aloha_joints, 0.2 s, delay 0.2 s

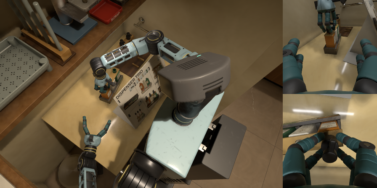R joints 76 26 -94 81 79 -78 -35, 511 -99 143, 1 0 -100, -3 100 0, 20, tips 19 -17 131, 19 19 130, -19 18 130, -19 -17 131. L joints 5 58 -50 104 -4 31 122, 408 98 164, 44 -90 -7, -89 -43 -13, 112, tips 19 66 131, 19 -66 131, -19 -66 131, -19 66 131. Torso joints 808. Base. Camera 85 240 1099, 20 -40 -90, -85 -52 4
[0.081, 1.014, -0.871, 1.820, -0.062, 0.534, 2.137, 1.00, 0.019, 0.066, 0.131, 0.019, -0.066, 0.131, -0.019, -0.066, 0.131, -0.019, 0.066, 0.131, 1.328, 0.458, -1.644, 1.417, 1.372, -1.357, -0.607, 0.18, 0.019, -0.017, 0.131, 0.019, 0.019, 0.130, -0.019, 0.018, 0.130, -0.019, -0.017, 0.131, 0.808, 0.000, 0.000, 0.000]

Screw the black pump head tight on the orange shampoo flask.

[0.081, 1.015, -0.871, 1.822, -0.061, 0.533, 2.138, 1.00, 0.019, 0.066, 0.131, 0.019, -0.066, 0.131, -0.019, -0.066, 0.131, -0.019, 0.066, 0.131, 1.365, 0.453, -1.692, 1.415, 1.415, -1.335, -1.461, 0.21, 0.019, -0.020, 0.132, 0.019, 0.020, 0.131, -0.019, 0.020, 0.131, -0.019, -0.020, 0.131, 0.808, 0.000, 0.000, 0.000]
